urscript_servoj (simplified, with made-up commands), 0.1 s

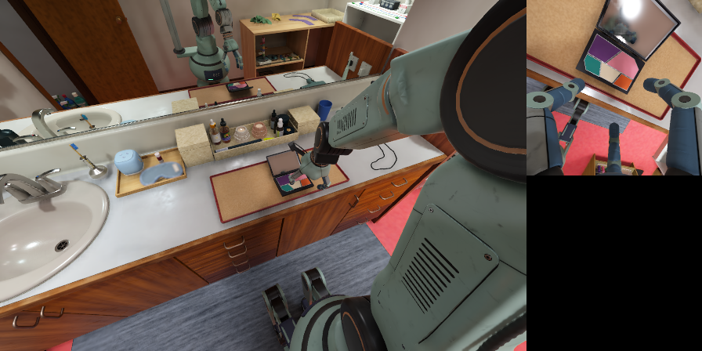R joints 16 1 131 10 20 65, 379 -109 110, 29 -7 -95, -1 -100 7, 94, tips 0 -55 146, 48 27 147, -48 28 147. Torso joints 152. Base. Camera 53 183 638, 58 -22 -79, -36 -93 0
servoj([0.2806, 0.0137, 2.2811, 0.1788, 0.3535, 1.1428])
rq_move(86)
set_thumb([0.000, -0.055, 0.146])
set_index([0.048, 0.027, 0.147])
set_middle([-0.048, 0.028, 0.147])
set_torso([0.152])
set_base([0.000, 0.000, 0.0000])

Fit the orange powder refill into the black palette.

halt
